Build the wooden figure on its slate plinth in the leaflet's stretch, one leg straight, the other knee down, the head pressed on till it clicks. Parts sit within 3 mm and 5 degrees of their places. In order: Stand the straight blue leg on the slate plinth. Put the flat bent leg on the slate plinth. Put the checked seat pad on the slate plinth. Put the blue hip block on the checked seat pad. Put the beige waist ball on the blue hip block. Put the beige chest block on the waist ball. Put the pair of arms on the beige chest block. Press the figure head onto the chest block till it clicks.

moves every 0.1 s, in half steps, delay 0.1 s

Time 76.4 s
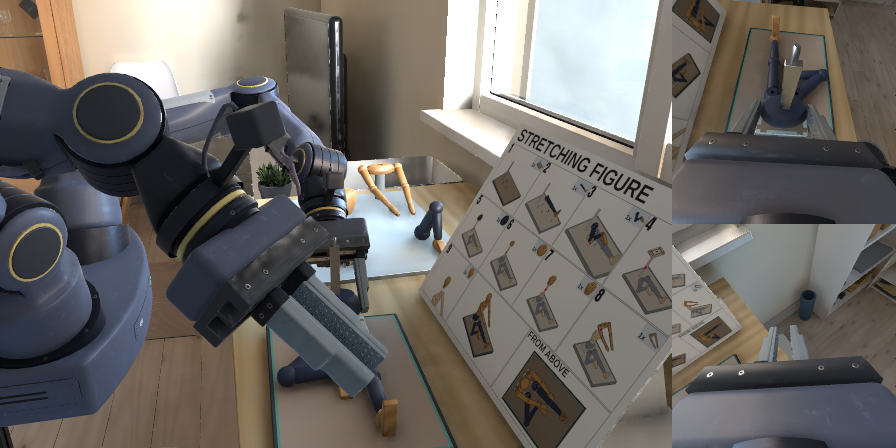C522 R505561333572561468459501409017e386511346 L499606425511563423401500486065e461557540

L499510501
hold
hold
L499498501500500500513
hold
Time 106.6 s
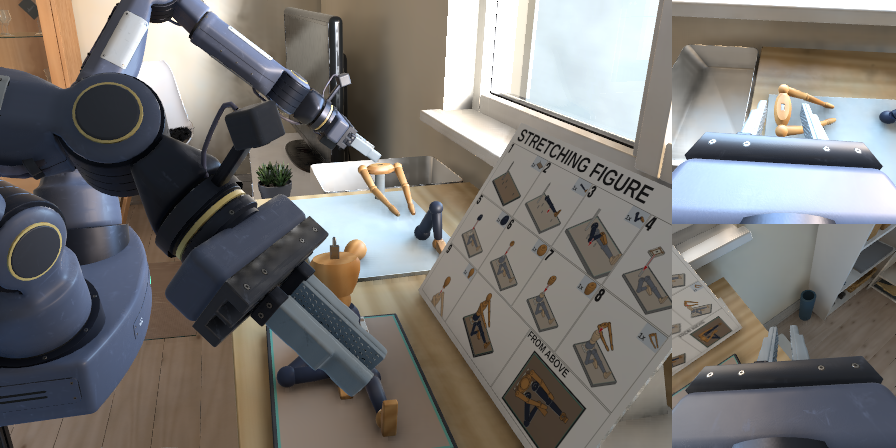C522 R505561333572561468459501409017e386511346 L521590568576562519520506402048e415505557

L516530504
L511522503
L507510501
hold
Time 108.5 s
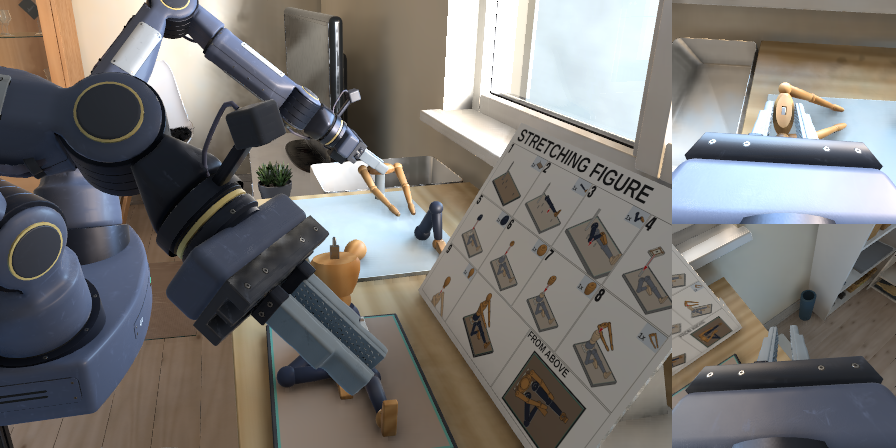C522 R505561333572561468459501409017e386511346 L526597569576562520521506402030e420511561

L499466499
L499448496
L496442493e493452445
L489428469e485442433
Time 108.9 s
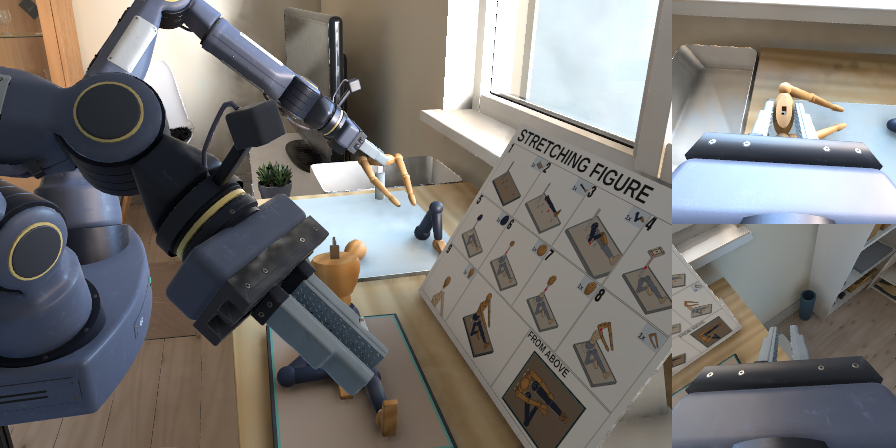C522 R505561333572561468459501409017e386511346 L526590569576562520520506402030e420507556

L482424442
L476424422
L474432416499500501500
L474434414497502500500
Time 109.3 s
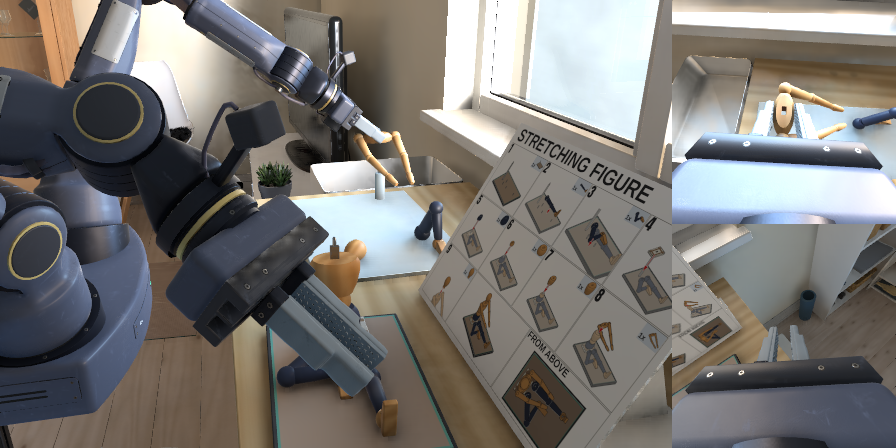C522 R505561333572561468459501409017e386511346 L522575556576562520521506402030e414495544

L474432414
L474432414
L472432409
L472440406497502500500
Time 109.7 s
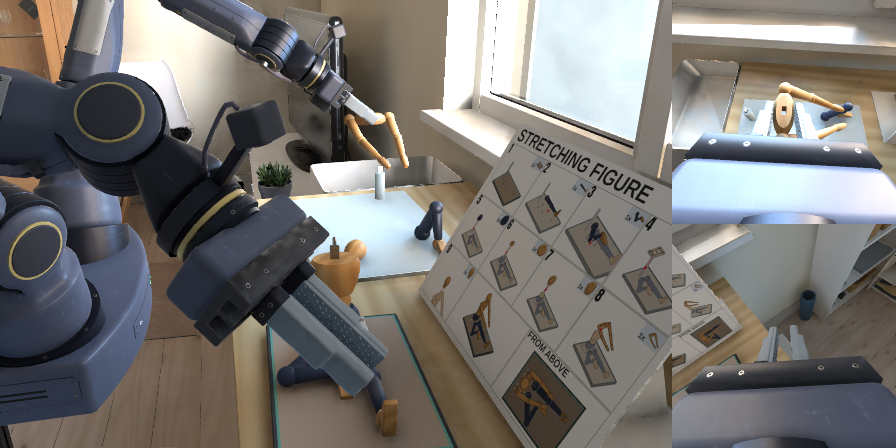C522 R505561333572561468459501409017e386511346 L517560536576562519520505402030e403489538

L472448404
L471458399
L470468395499502499500
L470482395
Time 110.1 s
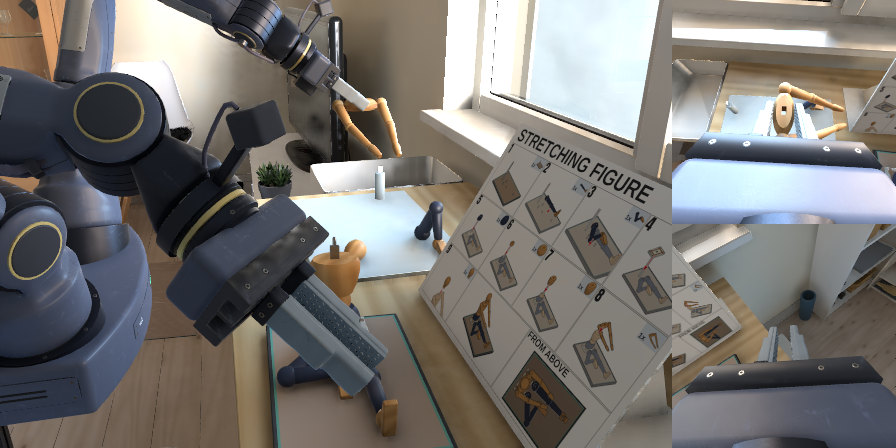C522 R505561333572561468459501409017e386511346 L512552518576562517519504402030e399487536

L470492395
L468498394497502500500
L467498389
L467500389
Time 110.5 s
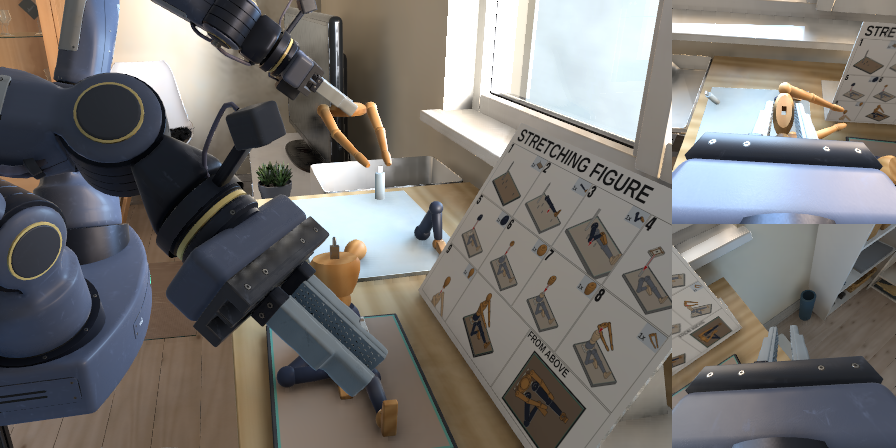C522 R505561333572561468459501409017e386511346 L505550493577562516518503402030e403486530

L468500391500502500500
L468502391
L468506394497502500500
L468514394
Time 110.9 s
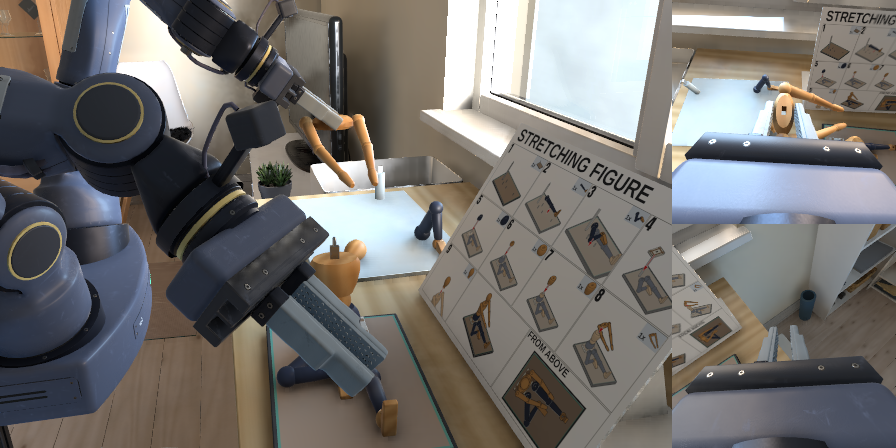C522 R505561333572561468459501409017e386511346 L499551473577562515517503401030e408486524

L468522397497502500500
L468532394
L470538398499502499500
L468542399499502499500
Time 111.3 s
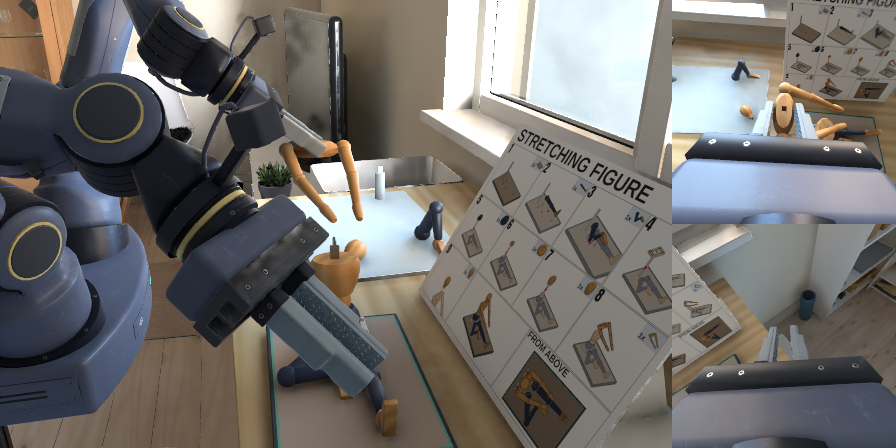C522 R505561333572561468459501409017e386511346 L493556452577563513516502401030e417488511

L470542404
L470542404497502500500
L472542404497504500500
L482538416
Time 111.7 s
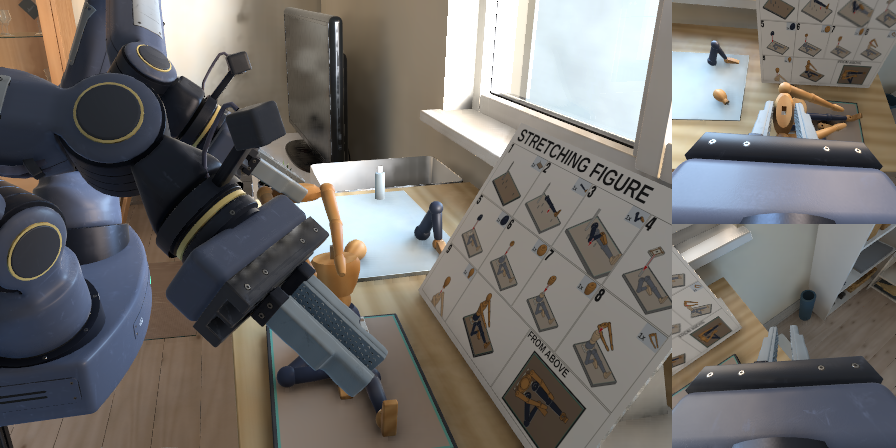C522 R505561333572561468459501409017e386511346 L487566429577563512515500401030e426494490

L495530435
L509518463
L517508486
L514502497
